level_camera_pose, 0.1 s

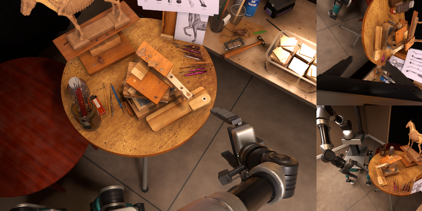R 172 816 280, -22 78 59, -28 -63 73, 128. Camera 946, -1 91 41, 100 1 0
R543704320478578559472437573128

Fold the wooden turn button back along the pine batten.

done
